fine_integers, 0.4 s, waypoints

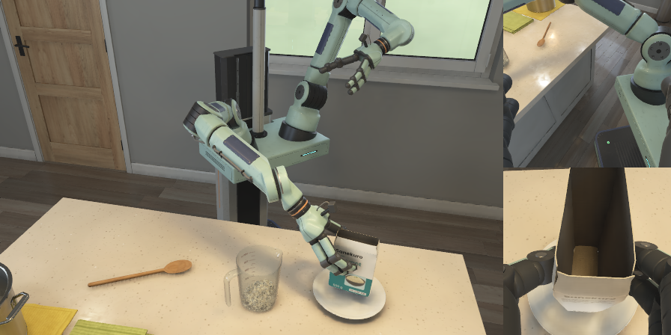R 880 -302 132, 62 44 -65, 58 -82 0, 43, tips 0 -32 176, 15 33 178, -15 33 178. L 387 61 430, -17 -85 -50, -98 17 5, 152, tips 0 92 177, 15 -91 178, -15 -91 178. Camera 1475 -984 906, -73 46 -50, 53 85 0
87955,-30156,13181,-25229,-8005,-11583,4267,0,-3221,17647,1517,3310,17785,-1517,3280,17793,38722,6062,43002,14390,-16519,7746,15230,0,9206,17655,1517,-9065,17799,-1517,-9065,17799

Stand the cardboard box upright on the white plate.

87899,-30147,10133,-25145,-7990,-11629,2776,0,-2086,17354,1517,2423,17595,-1517,2494,17606,38710,6128,43007,14386,-16518,7748,15230,0,9206,17655,1517,-9065,17799,-1517,-9065,17799
